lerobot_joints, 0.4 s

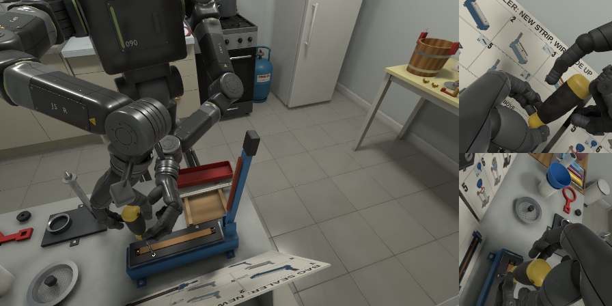R joints 91 20 -103 59 86 -104 153, 556 -214 252, 7 16 -98, -41 -90 -18, 42, tips 15 18 124, 24 76 125, 6 75 126, -10 41 66, -21 40 60. L joints 44 -2 -76 66 145 37 -14, 553 -208 195, 39 -88 -26, -92 -40 1, 19, tips 16 -31 124, 23 -65 125, 7 -65 125, -10 -43 56, -22 -42 51. Torso joints 393. Base. Camera 877 -176 659, -63 38 -68, 52 85 -1
{"right_j1.pos": 91.4, "right_j2.pos": 19.7, "right_j3.pos": -103.4, "right_j4.pos": 59.3, "right_j5.pos": 85.9, "right_j6.pos": -103.6, "right_j7.pos": 152.9, "right_grip.pos": 44, "right_thumb_x.pos": 15.4, "right_thumb_y.pos": 18.0, "right_thumb_z.pos": 124.3, "right_index_x.pos": 23.6, "right_index_y.pos": 75.6, "right_index_z.pos": 125.2, "right_middle_x.pos": 6.3, "right_middle_y.pos": 74.5, "right_middle_z.pos": 125.6, "right_ring_x.pos": -9.6, "right_ring_y.pos": 40.5, "right_ring_z.pos": 66.1, "right_little_x.pos": -21.1, "right_little_y.pos": 39.5, "right_little_z.pos": 59.6, "left_j1.pos": 44.4, "left_j2.pos": -1.9, "left_j3.pos": -76.4, "left_j4.pos": 66.2, "left_j5.pos": 144.5, "left_j6.pos": 36.9, "left_j7.pos": -14.0, "left_grip.pos": 20, "left_thumb_x.pos": 16.0, "left_thumb_y.pos": -31.0, "left_thumb_z.pos": 124.4, "left_index_x.pos": 23.4, "left_index_y.pos": -65.1, "left_index_z.pos": 125.3, "left_middle_x.pos": 7.0, "left_middle_y.pos": -64.9, "left_middle_z.pos": 125.2, "left_ring_x.pos": -10.0, "left_ring_y.pos": -42.8, "left_ring_z.pos": 55.8, "left_little_x.pos": -22.0, "left_little_y.pos": -42.1, "left_little_z.pos": 50.6, "t1.pos": 392.6, "forward.pos": 0.0, "left.pos": 0.0, "turn_left.pos": 0.0}

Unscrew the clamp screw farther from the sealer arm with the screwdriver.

{"right_j1.pos": 91.1, "right_j2.pos": 19.8, "right_j3.pos": -103.3, "right_j4.pos": 59.3, "right_j5.pos": 85.9, "right_j6.pos": -103.6, "right_j7.pos": 153.3, "right_grip.pos": 30, "right_thumb_x.pos": 15.5, "right_thumb_y.pos": 24.3, "right_thumb_z.pos": 124.3, "right_index_x.pos": 23.6, "right_index_y.pos": 68.5, "right_index_z.pos": 125.2, "right_middle_x.pos": 6.5, "right_middle_y.pos": 64.7, "right_middle_z.pos": 125.6, "right_ring_x.pos": -9.6, "right_ring_y.pos": 40.6, "right_ring_z.pos": 66.2, "right_little_x.pos": -20.9, "right_little_y.pos": 39.5, "right_little_z.pos": 59.7, "left_j1.pos": 44.3, "left_j2.pos": -1.9, "left_j3.pos": -76.5, "left_j4.pos": 66.2, "left_j5.pos": 144.5, "left_j6.pos": 36.8, "left_j7.pos": -14.0, "left_grip.pos": 4, "left_thumb_x.pos": 17.0, "left_thumb_y.pos": -48.0, "left_thumb_z.pos": 118.4, "left_index_x.pos": 22.6, "left_index_y.pos": -55.7, "left_index_z.pos": 122.4, "left_middle_x.pos": 6.0, "left_middle_y.pos": -55.9, "left_middle_z.pos": 121.3, "left_ring_x.pos": -10.1, "left_ring_y.pos": -43.0, "left_ring_z.pos": 55.7, "left_little_x.pos": -21.6, "left_little_y.pos": -42.1, "left_little_z.pos": 50.5, "t1.pos": 392.6, "forward.pos": 0.0, "left.pos": 0.0, "turn_left.pos": 0.0}
